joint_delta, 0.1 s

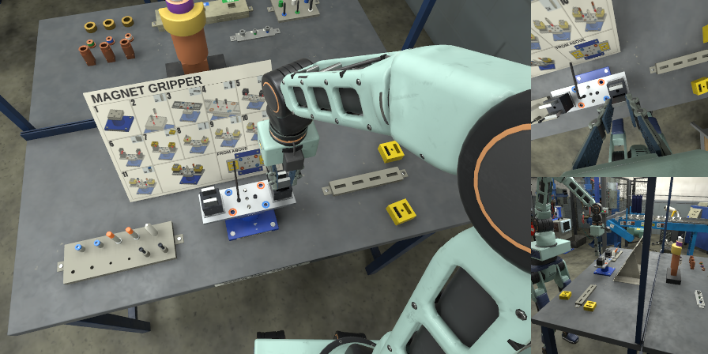R joints 15 17 36 120 -14 47 15, 410 111 185, 0 -1 -100, 25 -97 1, 29. Torso joints 431. Base. Camera 87 145 824, 46 1 -89, 1 -100 0

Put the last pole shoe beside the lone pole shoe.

R506506507503495492505494
